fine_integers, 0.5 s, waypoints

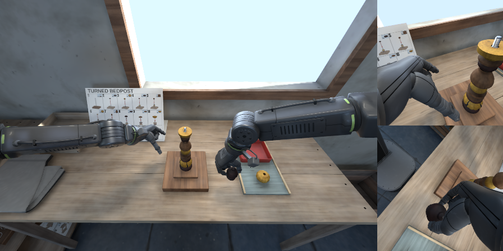R 408 -150 965, -5 -49 -87, 7 87 -49, 21, tips 12 16 104, 13 60 105, 6 38 52, -9 36 47, -18 35 42. L 524 106 995, -2 -57 -82, -100 3 0, 58, tips 13 9 104, 13 -87 104, 5 -36 62, -8 -33 55, -18 -32 50. Base. Head 0 42. Camera 138 0 1432, 74 0 -67, 0 -100 0
40825,-14952,96495,-1258,-30120,7889,2101,1214,1560,10419,1250,6049,10488,551,3793,5229,-880,3584,4725,-1838,3486,4246,52359,10617,99461,18415,-19041,5796,5808,1276,893,10374,1267,-8714,10447,509,-3635,6209,-790,-3339,5550,-1825,-3242,5000,0,0,0,7,7348

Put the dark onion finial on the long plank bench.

40654,-15192,83760,-15120,-23581,6197,594,1337,3336,10020,1457,4494,10095,551,3796,5221,-897,3604,4723,-1808,3488,4237,52318,8112,108198,18374,-19049,5780,5798,1288,866,10449,1288,-8629,10480,512,-3637,6130,-792,-3332,5552,-1815,-3242,5006,-14,22,1,-20,7348
